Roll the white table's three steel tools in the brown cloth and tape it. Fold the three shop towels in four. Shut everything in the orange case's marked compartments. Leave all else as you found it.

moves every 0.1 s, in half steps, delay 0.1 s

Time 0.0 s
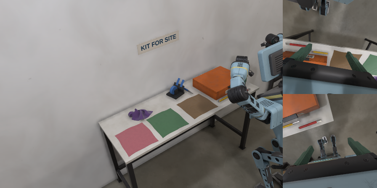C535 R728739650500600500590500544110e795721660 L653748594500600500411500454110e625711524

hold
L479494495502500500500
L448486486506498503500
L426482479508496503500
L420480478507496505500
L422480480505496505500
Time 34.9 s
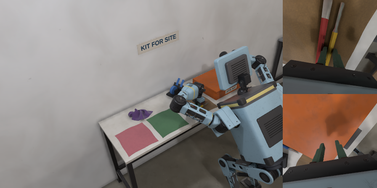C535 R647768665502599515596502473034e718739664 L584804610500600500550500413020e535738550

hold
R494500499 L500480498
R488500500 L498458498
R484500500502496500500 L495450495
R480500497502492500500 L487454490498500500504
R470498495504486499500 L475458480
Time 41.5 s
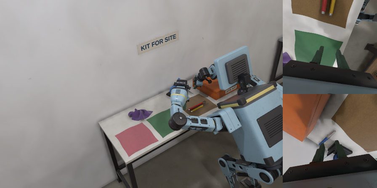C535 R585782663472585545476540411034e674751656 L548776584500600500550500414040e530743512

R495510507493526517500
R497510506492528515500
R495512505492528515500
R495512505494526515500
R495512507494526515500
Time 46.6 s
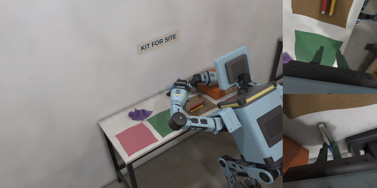C535 R575801679471583548415500448016e666767653 L548776584500600500550500414040e529743512

R537472433
R535478432
R537482431
R537484429
R535484430
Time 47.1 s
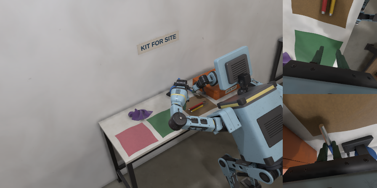C535 R585796661471583548415500448016e673764657 L548776584500600500550500414040e529743512

R530486434500496500500
R527488439500492500500
R518490450500484500500
R508492461500478500500
R499496467500472502500
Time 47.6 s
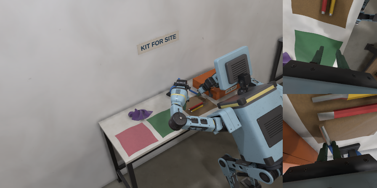C535 R592793644466583544421500439016e675763659 L548776584500600500550500414040e529743512

R494496471502466502500
R494496473502464500500
R494498473500466500500
R494498473500468500500
R494498473500466500500
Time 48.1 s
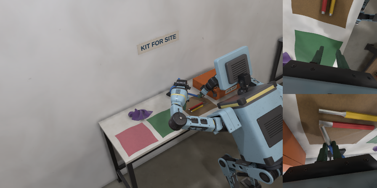C535 R590793637455583532441500419016e678765660 L548776584500600500550500414040e529743512

R494498473500466502500
R496498473500466502500
R496498473500466502500e513500506
R496498475500466500500e511502506
R497500477500466500500
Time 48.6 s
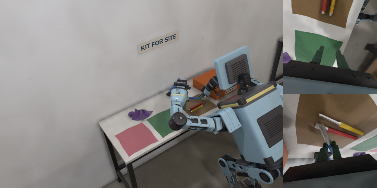C535 R589792629446583515473500404016e681767662 L548776584500600500550500414040e529743512

R499500482500466500500
R500502484500466500500
R500502486500466500500
R502504488500466500500
R502506488498468500500
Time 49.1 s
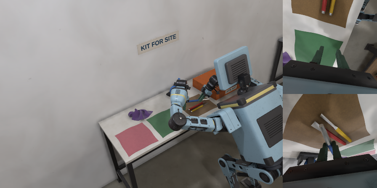C535 R588793625445583499502501400016e682769663 L548776584500600500550500414040e529743512

R504508488498466500500
R502502488500466502500
R500504490500466502500
R500508490498466500500
R500510490496468499500
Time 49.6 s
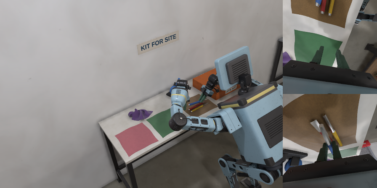C535 R590793621448584482535501406016e683773663 L549775583500600500550500414040e530743512

R499510492496472499500
R497504510498500500500 B500500500
hold
B500500499
R498500502
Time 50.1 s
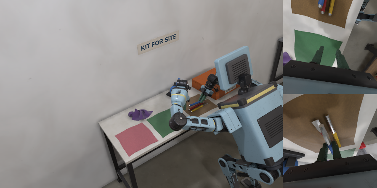C535 R589794621449584481536501407016e683773663 L549775583500600500550500414040e529744512

hold
R497502504
R497502504
hold
hold
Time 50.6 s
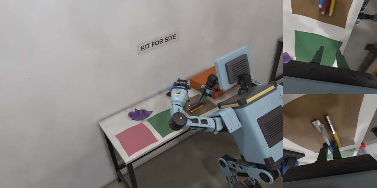C535 R590794622449584481537500407016e683773663 L549775584500600500550500414040e529743512

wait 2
Re500494500
Re510468503
Re516440504
Re518432503
Re514432498
Re515436496
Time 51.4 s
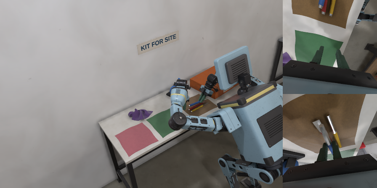C535 R589794622449584480537500407016e686763664 L548776584500600500550500414040e529743512

Re511434492
Re512434488
hold
Re501480494
hold
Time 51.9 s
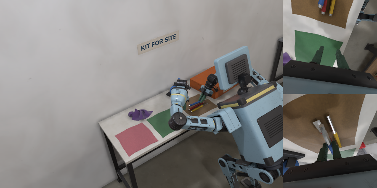C535 R589794622449584480537500407016e689748662 L549776584500600500550500414040e529744512

hold
hold
R501504496500492498500
R501508492503484494500
R502510490503482494500
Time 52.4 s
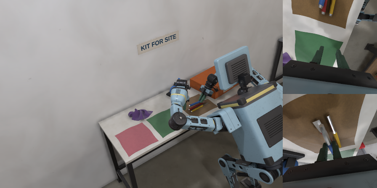C535 R589794622450584479539500408016e688747661 L549776584500600500550500414040e529743512

R502508490503482494500
R503506494
R500502498500496500500
hold
hold
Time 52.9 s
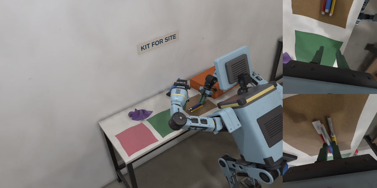C535 R590796620457587476550500413016e685749661 L549776584500600500550500414040e529743512

hold
R500502500
R502506500
R502508500
R500506500
R500506500
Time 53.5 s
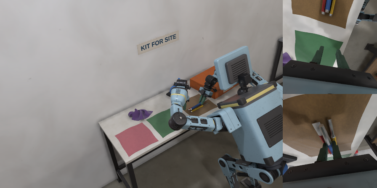C535 R590798620457587475550500413016e686750661 L549776584500600500550500414040e529743512

R500506500
R500504500
hold
R500498500
hold
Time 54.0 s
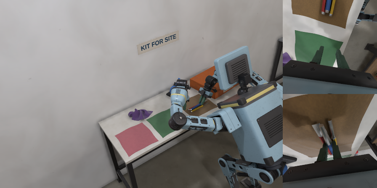C535 R590799620457587476550500413016e685751661 L549776584500600500550500414040e530743512

hold
hold
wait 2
R500500500500500500515
R500500500500500500506
hold
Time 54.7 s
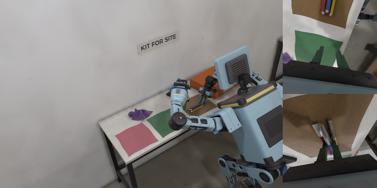C535 R590799620457587475550500413024e685751661 L549776584500600500550500414040e529743512

hold
hold
hold
R506480503505500493503
R511458506508500485506
R513446506509500483500
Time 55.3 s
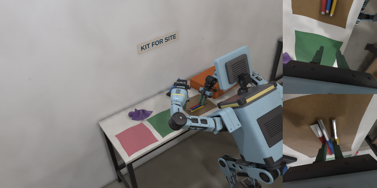C535 R591796621460589477550501413028e684747660 L549776584500600500550500414040e529743512

R515448506509500481500
R515448508511498481500
R513452506511498483500
R508470503505500491500
R502488502501500496503
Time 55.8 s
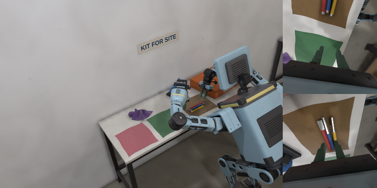C535 R594783622473595485550500413028e681739655 L549776584500600500550500414040e529743512

hold
R500502500500500500500
hold
hold
hold
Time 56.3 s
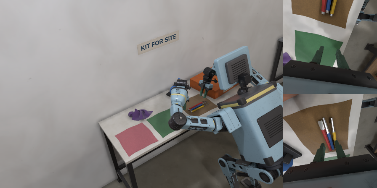C535 R594782623475596485550500413031e681738654 L549776584500600500550500414040e529743512

R526508492505500491500 L524516502500500500497
R551516486511500481500 L548534501
R564518481514500476500 L561542501500500500497
R561518483514500476500e500496498 L558540503500500500496
R555520482512500477500e498502500 L554540504
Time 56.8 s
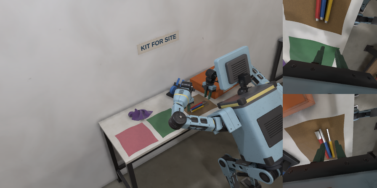C535 R605785620488599493550500413031e682735654 L558782584500600500550500414033e529743513

R549524483511500481500 L552540504
R539526482508500487500 L546540503
R531530482503500492500 L540540502
R521532485501500496500 L530536503
R514530488 L524530504502500500500
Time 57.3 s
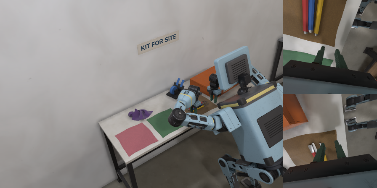C535 R616792615500600500550500413031e682735654 L571793585500600499550499414033e529741519

R508522489 L516520502
R505514493 L510512500
L504506501
R500502500 L502502500
hold
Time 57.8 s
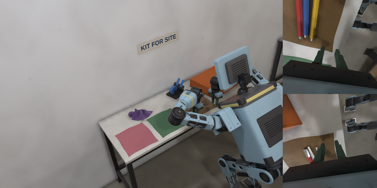C535 R618797613500600500550500413031e682737654 L574798585500600500550500414033e529741522

hold
R500508500 L498508502500500500497
R500518500500500500497 L497518504500500500495
R500522500 L497522504e495514507
R500520500 L497520504
R500520502 L497520504
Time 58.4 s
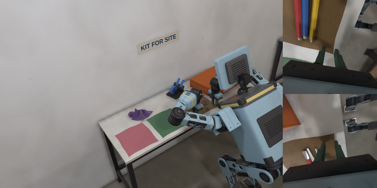C535 R617800613500600500550500413028e682738655 L574801586500600500550500414028e529743523

R500520502 L500520502
R500512500 L500512502
L500504500500500500497
R498500500500500500497 L500500500500500500497
R498500500500500500497
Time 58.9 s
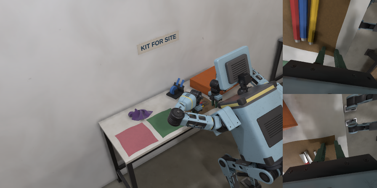C535 R617803613500600500550500413028e681740655 L574804586500600500550500414025e528744523

R500500500
hold
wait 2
R500502500 L500502500
R500504500 L500504500
R500506500 L500506500
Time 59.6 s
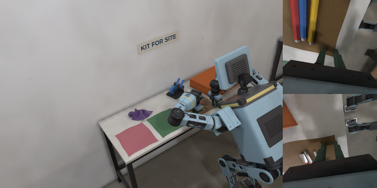C535 R617804613500600500550500413025e681740656 L574805587500600500550500414025e528744523

R500506500 L500506500
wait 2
R500508500
R500506500
R500506502500500500496 L498506502500500500496
R497506504
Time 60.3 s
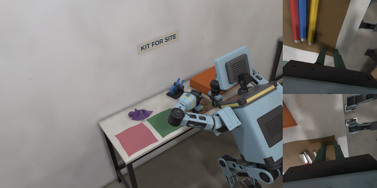C535 R617804613500600501550501413024e681740656 L574805587500600500550500414021e528744524

R497506504498500498492 L497506504500500500496
R497506506 L497506506
R497506506500500500497 L495506505500500500495
R497506506 L495506505
R497506506500500500494 L495506505500500500494
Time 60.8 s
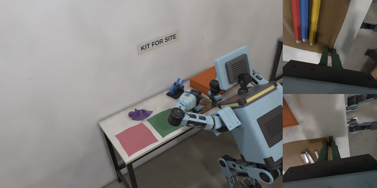C535 R617804614500600500550500413013e681740656 L573805587500600500550500414012e528744524

R497506508500500498494 L495506507500500500494
R497506508 L495506507
R497506506 L495506505
L495506503
R499508504 L498506502500500500490
